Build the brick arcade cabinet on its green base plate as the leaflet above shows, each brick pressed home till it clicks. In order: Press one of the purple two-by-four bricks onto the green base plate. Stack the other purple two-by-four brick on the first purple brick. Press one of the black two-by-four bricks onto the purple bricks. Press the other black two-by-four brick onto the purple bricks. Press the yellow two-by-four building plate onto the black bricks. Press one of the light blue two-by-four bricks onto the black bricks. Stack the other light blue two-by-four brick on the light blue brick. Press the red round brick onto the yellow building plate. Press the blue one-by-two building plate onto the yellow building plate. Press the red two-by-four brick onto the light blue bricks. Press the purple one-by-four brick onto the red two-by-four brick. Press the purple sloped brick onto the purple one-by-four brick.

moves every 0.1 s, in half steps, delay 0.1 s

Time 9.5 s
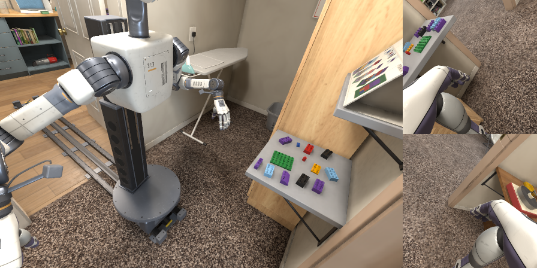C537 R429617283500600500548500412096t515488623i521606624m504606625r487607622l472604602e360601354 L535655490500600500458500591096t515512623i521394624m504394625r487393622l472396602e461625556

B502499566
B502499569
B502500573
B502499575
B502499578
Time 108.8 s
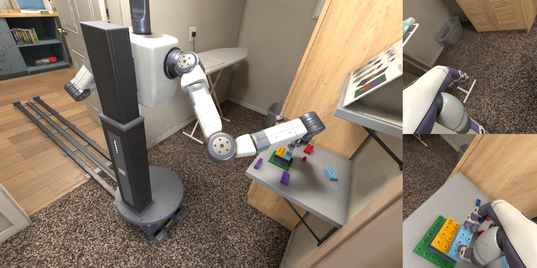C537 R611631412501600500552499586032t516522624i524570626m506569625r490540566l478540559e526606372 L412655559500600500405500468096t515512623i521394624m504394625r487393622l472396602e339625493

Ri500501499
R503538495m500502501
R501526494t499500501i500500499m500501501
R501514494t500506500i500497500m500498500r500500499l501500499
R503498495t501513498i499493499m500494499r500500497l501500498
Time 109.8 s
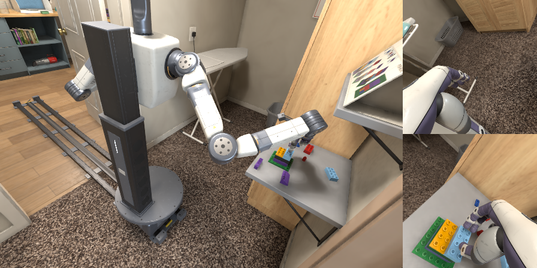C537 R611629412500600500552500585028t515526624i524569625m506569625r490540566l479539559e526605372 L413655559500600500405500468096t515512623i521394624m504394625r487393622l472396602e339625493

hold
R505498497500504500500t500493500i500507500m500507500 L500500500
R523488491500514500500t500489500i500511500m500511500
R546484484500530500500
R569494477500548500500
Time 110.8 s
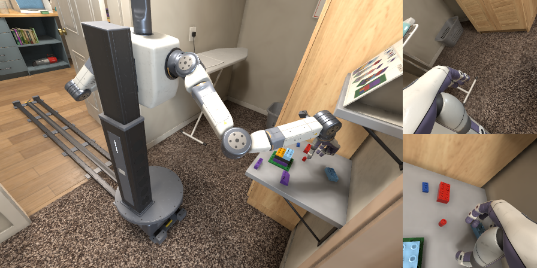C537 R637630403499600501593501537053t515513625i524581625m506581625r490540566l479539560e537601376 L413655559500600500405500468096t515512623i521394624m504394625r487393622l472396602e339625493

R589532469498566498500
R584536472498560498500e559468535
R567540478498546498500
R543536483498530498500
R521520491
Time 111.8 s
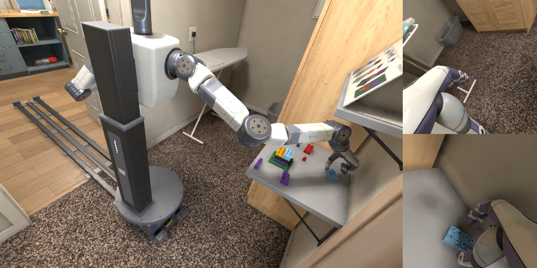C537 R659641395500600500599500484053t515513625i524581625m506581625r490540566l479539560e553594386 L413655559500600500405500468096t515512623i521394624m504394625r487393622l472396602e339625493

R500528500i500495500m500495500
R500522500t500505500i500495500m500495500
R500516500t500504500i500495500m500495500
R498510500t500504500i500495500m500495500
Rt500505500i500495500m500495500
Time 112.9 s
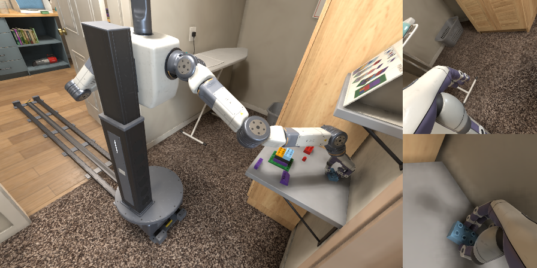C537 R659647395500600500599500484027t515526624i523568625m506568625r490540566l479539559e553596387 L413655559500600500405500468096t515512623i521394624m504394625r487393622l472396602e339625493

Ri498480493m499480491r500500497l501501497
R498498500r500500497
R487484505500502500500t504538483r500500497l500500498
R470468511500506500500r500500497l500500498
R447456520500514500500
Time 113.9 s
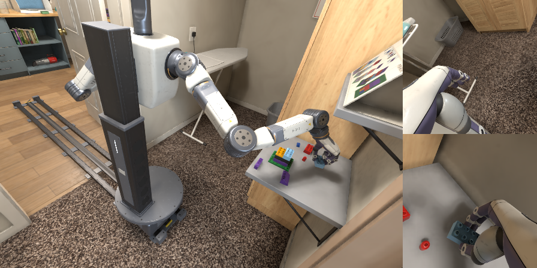C537 R639634402501600500594499466025t515528624i524568625m507568625r490541557l479541552e540602378 L413655559500600500405500468096t515512623i521394624m504394625r487393622l472396602e339625493

R401472535500526502500e465518489
R407480534500524502500r499501499l500501499e472514492
R426496526500520502500e479514496
R447510520501514504500e484514499
R474512512
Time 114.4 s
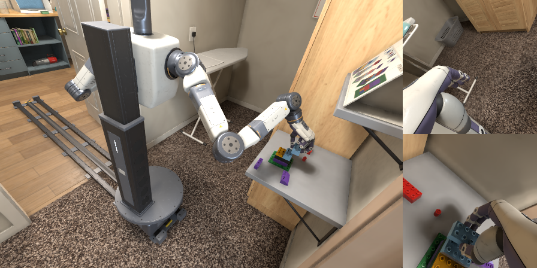C537 R615627410502600500584498445025t515528624i524568625m507568625r490542556l478542551e531607375 L413655559500600500405500468096t515512623i521394624m504394625r487393622l472396602e339625493

hold
hold
R500500500
R498500498500500500500
R497500495500502498500
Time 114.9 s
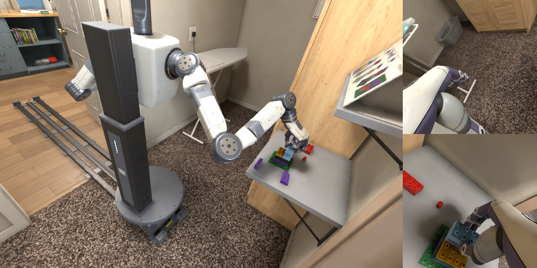C537 R611629412500600500582500443025t515528624i524568625m507568625r490542556l478542551e530608376 L413655559500600500405500468096t515512623i521394624m504394625r487393622l472396602e339625493

R496502491501502496500
R496504493
R498506498
R500506500
R500508500
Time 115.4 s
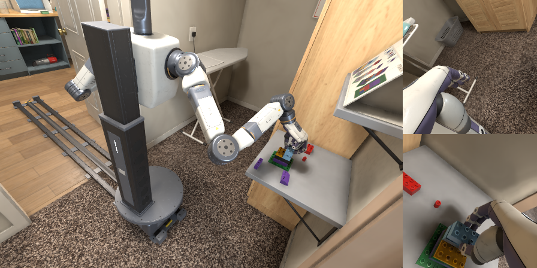C537 R610629410502600501582499442025t515528624i524568625m507568625r490542556l478542551e527609375 L413655559500600500405500468096t515512623i521394624m504394625r487393622l472396602e339625493

R500508500
R500508500
R500516500
R500524500
R500530500
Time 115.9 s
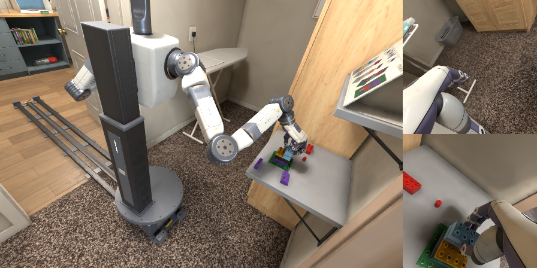C537 R610631410503600501582498442025t514528624i524568625m507568625r490542556l478542551e527610375 L413655559500600500405500468096t515512623i521394624m504394625r487393622l472396602e339625493

R500536500
R502536500
R500536498
hold
hold
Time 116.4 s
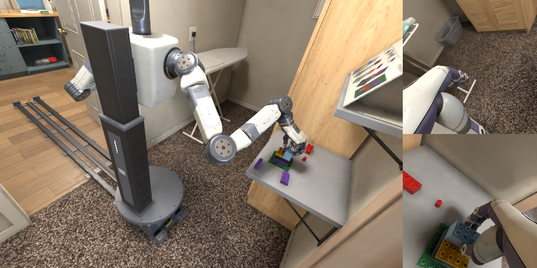C537 R610632410504600501582497442025t514528624i523568625m507568624r490542556l478542551e526610376 L412655559500600500405500468096t515512623i521394624m504394625r487393622l472396602e339625493

R500524500
R500514500
R502508500
R500504500
hold
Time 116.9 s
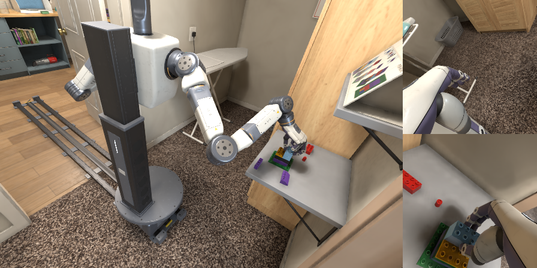C537 R610632410503600501582498442025t514527624i523567625m507568624r490542556l478542551e526610376 L413655559500600500405500468096t515512623i521394624m504394625r487393622l472396602e339625493

hold
R500504500t504530488i498485495m499486495r500501500
R500502500t501511498i499495499m500495499r500501500
R500500500t500499500i500501500m500501500r500499500e501492496
R500498500t500497500i500503500m500503500r500499500
R500492500t500496500i500505500m500505500
R500482500t500492499i500508500m500508500r500499504l500498503
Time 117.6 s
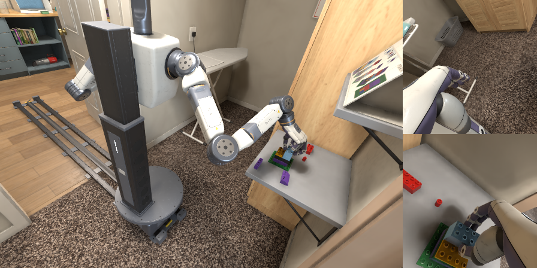C537 R610631410502600501582499442031t514524625i523570625m507570625r490542556l478542551e527609375 L413654559500600500405500468096t515512623i521394624m504394625r487393622l472396602e339625493

R500476500t501494500i500504500m500505501l501497505
R500476500t501497500m500501500r500499507l500499503
R500484500i500499500l501498503
Rt500501500r500500504l501498503
Rr500500502l501499503
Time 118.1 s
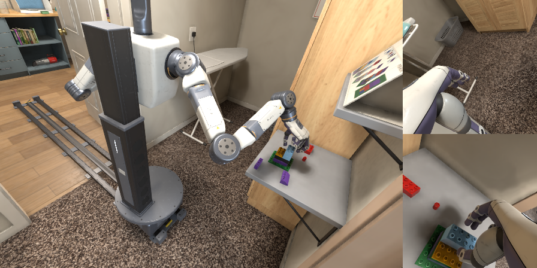C537 R610626410502600501582499442041t515518624i523575625m507575625r490540563l478539556e528608375 L413655559500600500405500468096t515512623i521394624m504394625r487393622l472396602e339625493

Rr500500502
R504498501l500501502
R522484506500496500500t501509499i500496500m499497500l500501501
R543476511500492500500t500503500i500497500l500500501
R576490519498484502500t501513498i500494499m499494499r500500499l500500499
R599516524498478502500t499498500i501500500m500499500r500500501l500500501e561466520
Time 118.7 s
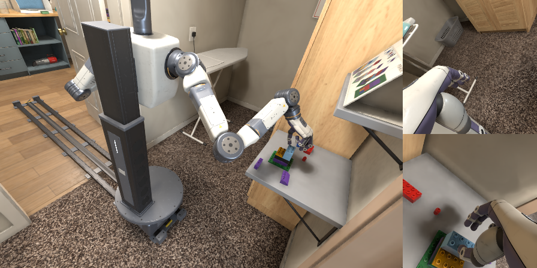C537 R615623411502600501583499445033t516524624i523572625m506572625r490540566l479539559e533606376 L413655559500600500405500468096t515512623i521394624m504394625r487393622l472396602e339625493

R599548524500474500500i500501500e549472518
R584570521500474500500t499494501r500500501
R550576512500478500500m500501501
R519568504500486498500
R500542500
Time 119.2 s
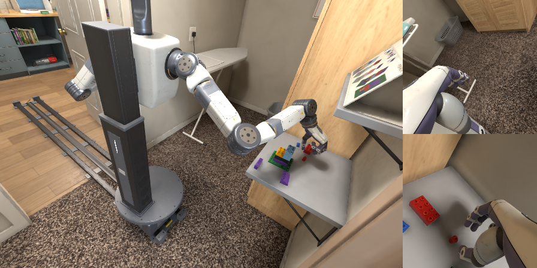C537 R637635417499600500593501464035t515522624i523572625m506571625r490540566l478539560e544601381 L413654559500600500405500468096t515512623i521394624m504394625r487393622l472396602e339625493

R498516500
hold
hold
R500512500t500505500i500496500m500495500
R500522500
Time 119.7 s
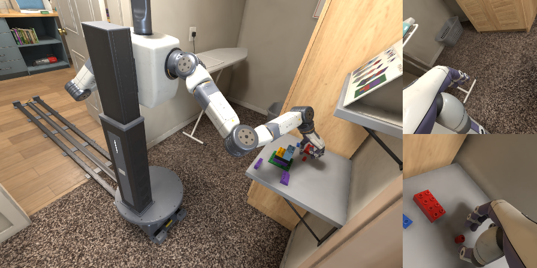C537 R637641417500600500594500466035t515522624i523572625m506572626r490540566l478539560e543603381 L413655559500600500405500468096t515512623i521394624m504394625r487393622l472396602e339625493

R500526500t500505500i500496500m500494500
R500524500t500504500i500496500m500494500
R498518498t500504500i500496500m500494500
R500508498t500504500i500496500m500494500
R500502500t500504500i500496500m500494500
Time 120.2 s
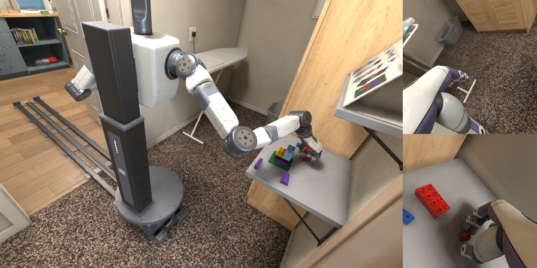C537 R637647417500600500594500466020t515529624i523565625m506563626r490540566l478539560e542604382 L413655559500600500405500468096t515512623i521394624m504394625r487393622l472396602e339625493

Rt500504500i500496500m500494500
Rt500504500i500496500m500494499
Rt500502500i500496500m500497499
Rt500499500i500495500m500500499
Ri500495500
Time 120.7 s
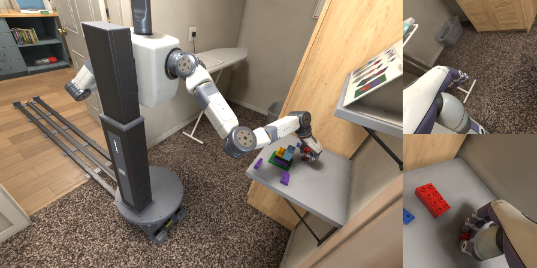C537 R637647417500600500594500466010t515533625i523560625m506556626r490540566l478539560e542604382 L413655559500600500405500468096t515512623i521394624m504394625r487393622l472396602e339625493

Rt500506499i500499500m500497499
Rt501515496i499497498m500494498r500500497l501500498
Rt501513496i499498498m500495498
Rt501513496i499495498m500494497r500500497l501501497
Rt501513496i499493498m500493497r500500497l501500497
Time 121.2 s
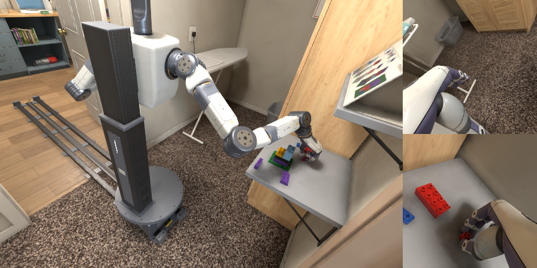C537 R637647417500600500594500466008t515535624i524559625m506556625r490540564l479539558e542604382 L413655559500600500405500468096t515512623i521394624m504394625r487393622l472396602e339625493

Rt501514495i499492497m499492496r500500497
Rr500500497l500500498
R498498500500498502500t501515495r500500497l500500498e501492496
R490480508500492500500i498491497l500500498e498490490
R475456518500484500500m500496498r500501497l500501498e490490484
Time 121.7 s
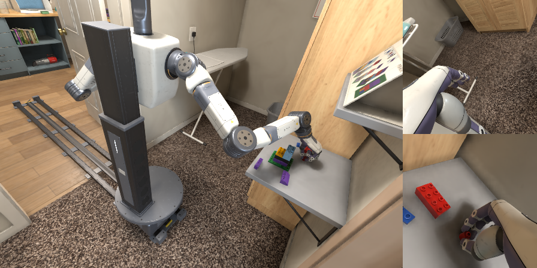C537 R637647417500600500594500466005t516536624i525559625m505553624r490540560l479540554e542604382 L413655559500600500405500468096t515512623i521394624m504394625r487393622l472396602e339625493

R454436532500468500500
R435424542500450500500i497488496m501498500r500501498l500501498
R423424541500438500500t501514495r500501498
R416432530500432502500t501516494i496486495m500496499l500501499
R421448511500426502500t501518493i496485494m500495498r499501499
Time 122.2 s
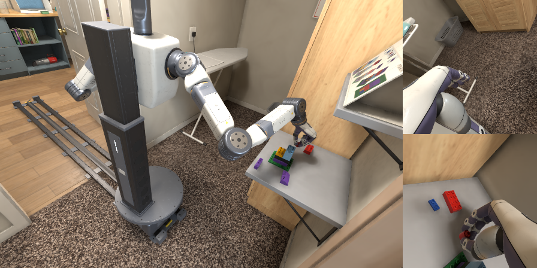C537 R623630425501600500600499501004t516537624i525560626m506551624r490541557l478541552e535602375 L413655559500600500405500468096t515512623i521394624m504394625r487393622l472396602e339625493

R430466490502426502500m500496498r499502499
R445488471502430500500
R461504461502438500500m500498499e458524497
R480508472502462502500e478524505
R494506489500486502500
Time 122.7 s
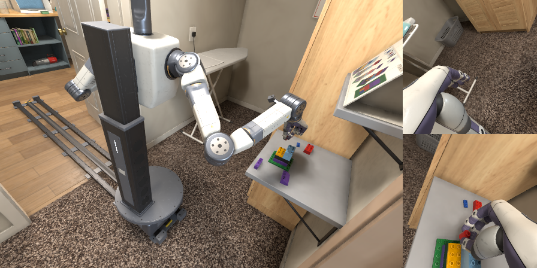C537 R607623422501600500580499560003t517537624i524560626m506550623r490543556l478542551e522605369 L413654559500600500405500468096t515512623i521394624m504394625r487393622l472396602e339625493

hold
R500500500500500500500
hold
R500502500
R500516498504500499500
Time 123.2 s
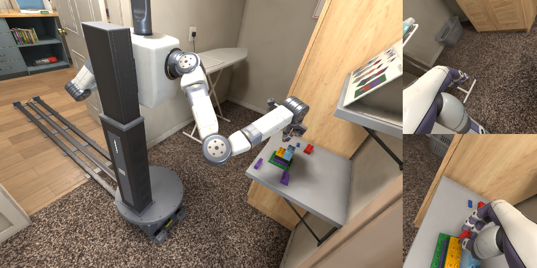C537 R606624420500600500576500565003t517537624i524560626m506550623r490543556l478542551e521606370 L413655559500600500405500468096t515512623i521394624m504394625r487393622l472396602e339625493

R501534496508500498500t499518493m500499499
R501540496
R500536498
R500524500
R500512500
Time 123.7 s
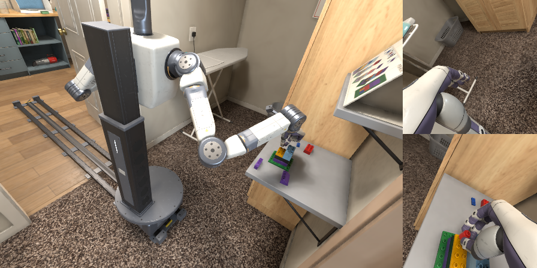C537 R606631420501600504576497565003t516537624i524560626m506550623r490543556l478542551e517610371 L413655559500600500405500468096t515512623i521394624m504394625r487393622l472396602e339625493

R500506500i497484493m500499500
R500506500
R500506500
R500506500
R500510500
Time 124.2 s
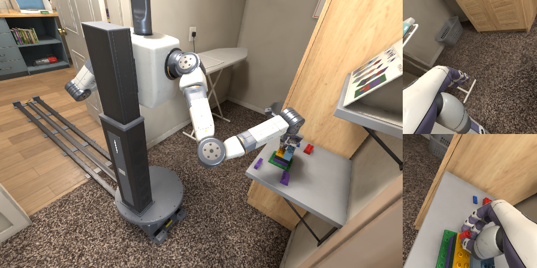C537 R606633420501600504576497565003t515537624i525559625m506551624r490543556l478542551e517610371 L413655559500600500405500468096t515512623i521394624m504394625r487393622l472396602e339625493

R500516500
R500518500
R500520500
R500522500
hold
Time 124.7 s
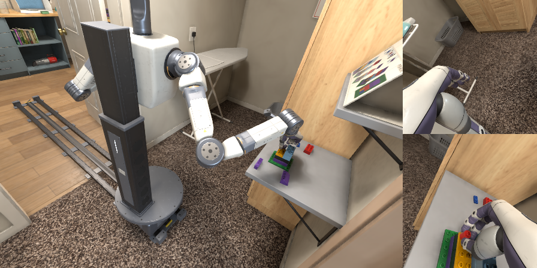C537 R606635420502600504576496565003t515537624i525559625m506551623r490543556l478542551e516611372 L413655559500600500405500468096t515512623i521394624m504394625r487393622l472396602e339625493

Rt502519493i497489497m500494497
hold
R502518500
R500510500
R500508500
R500504500
hold
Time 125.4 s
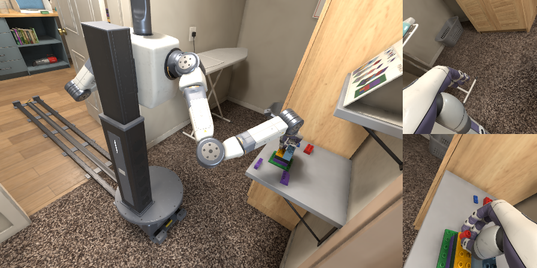C537 R606634420501600504576496565003t515537624i525560626m506550623r490543556l478542551e516611372 L413655559500600500405500468096t515512623i521394624m504394625r487393622l472396602e339625493

hold
R500504500t501515495i498490497m500496498
R500502500t500506498i499496499m500498499
R500500502t500499500i500501500m500501500
R500498502t500497500i500503500m500503500
R500490500t500495500i500505500m500505500
R500482500t500492500i499506499m500513501r500499502l500500502
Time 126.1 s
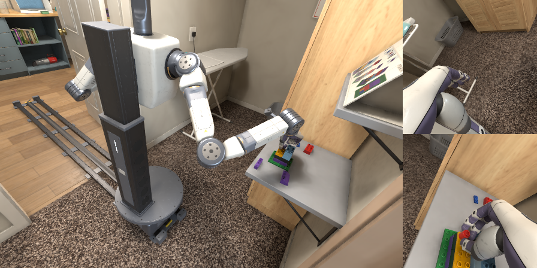C537 R606634420501600504576497565008t516535624i525563626m506552623r490543556l478542551e516611371 L413655559500600500405500468096t515512623i521394624m504394625r487393622l472396602e339625493

R500476500t499494500i499503499m500512501r500498506l500499504
R500476500m500508501r500498504l501497504
R500484500i499499500m500503501r501497504l501498505
Rr501498504l500500503
Rt500500501l500501503
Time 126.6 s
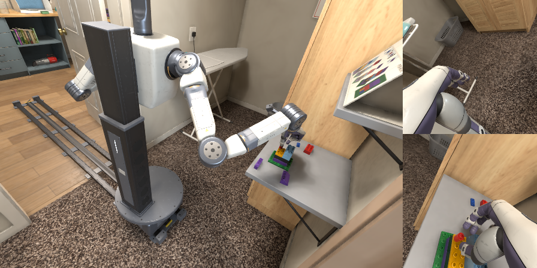C537 R606629420501600504576497565023t515528624i524566625m506565625r490540561l478539557e518609371 L413655559500600500405500468096t515512623i521394624m504394625r487393622l472396602e339625493

Rr500500502l500500502
Rr499501502l501499502
Rt500496501i500505502m500497498
R500500500t500484502i498519503m499485486
Rt500470501i497530501m499477467
Rt500466498i494532497m500482460r500500501
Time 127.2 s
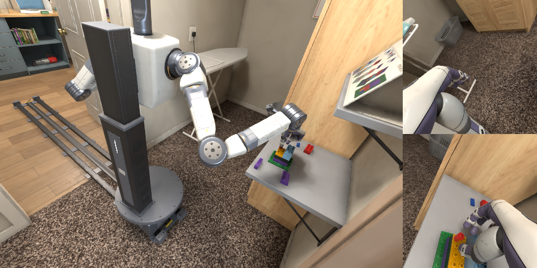C537 R606629420501600504576497565028t515523626i523573628m506560621r490540565l479539560e518609371 L413655559500600500405500468096t515512623i521394624m504394625r487393622l472396602e339625493

Rt500475496i494521495m501493469
Ri495510497
Rm501500494
Rm500501496
Rm500501496
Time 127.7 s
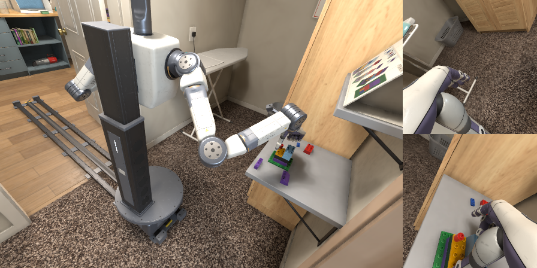C537 R606629420501600504576497565070t515489623i516605624m506542578r490540566l479539560e518609371 L413655559500600500405500468096t515512623i521394624m504394625r487393622l472396602e339625493

hold
hold
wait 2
R505492503t500504501i499496501
R512486508t500516501i499483499
R521484514t501516499i500483498
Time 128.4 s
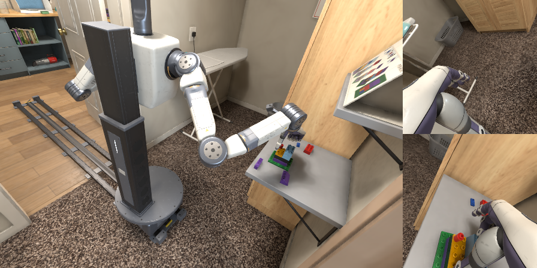C537 R606628420501600504576497565070t515489623i515605624m506543574r490540566l479539560e519609371 L413655559500600500405500468096t515512623i521394624m504394625r487393622l472396602e339625493

R527486519t500513496i500486493
R534490523t500509490i501487484
R541492528t501511484i501489486
R546496531t501511487i501491491
R548500533t501511492i500498498
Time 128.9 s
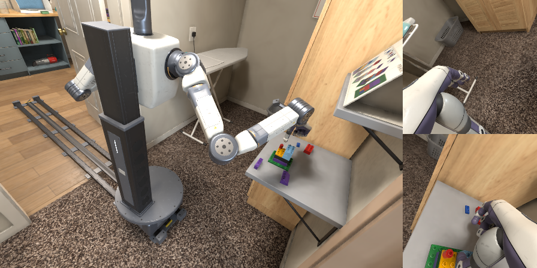C537 R614625425501600504576497565034t516511615i516577610m506543574r490540566l479539560e528606373 L413655559500600500405500468096t515512623i521394624m504394625r487393622l472396602e339625493

R548506533500498500500t500503497i501496499
R546508533500494500500t500502499i500499500
R546512533500492500500t500501499i501496499m500500499r500500499l500500499
R546514533500492498500t500503500i500499500m500501500r500501500l500500499
R546518531500490498500t500502500i500496499m500500499r500500499e541476522
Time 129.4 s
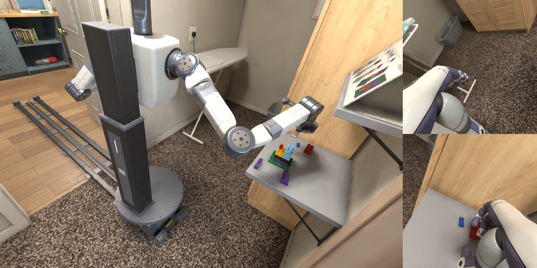C537 R627627434500600504574498567023t516520606i517572608m506543574r490540566l479539560e541601379 L413655559500600500405500468096t515512623i521394624m504394625r487393622l472396602e339625493

R546520531498486498500i500500501m500500501r500500501l500500501e544470523
R543524530498484500500l500500501
R541528528498482500500
R536534525498480498500i500501500
R529538520498478498500
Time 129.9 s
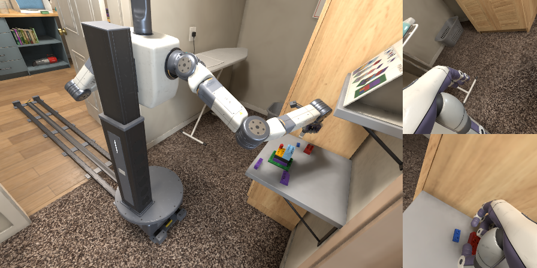C537 R638633442499600502564499577020t516522606i517571608m506543574r490540566l478539560e553594386 L413655559500600500405500468096t515512623i521394624m504394625r487393622l472396602e339625493

R517538511500480498500
R505534503500482498500
R500532500498484498500
R500526500498488500500
R500514500
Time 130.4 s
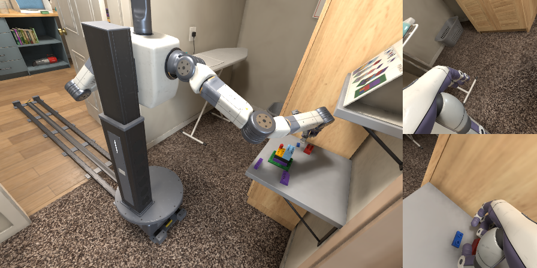C537 R642642445500600500549500587020t516522606i517572608m506543574r490540567l478539560e558593392 L413655559500600500405500468096t515512623i521394624m504394625r487393622l472396602e339625493

hold
hold
R498514500
R500528500
R500530500
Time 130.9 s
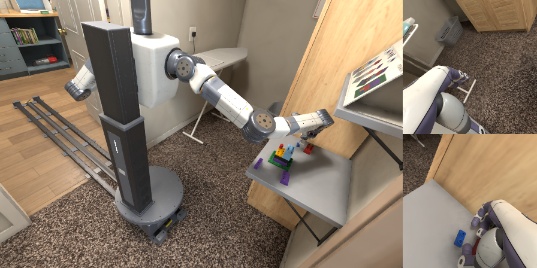C537 R642645445500600500547500588020t516522606i517572608m506543574r490540567l478539560e558594393 L413655559500600500405500468096t515512623i521394624m504394625r487393622l472396602e339625493

R500522500
R500514500
R500512500
R500508500
hold
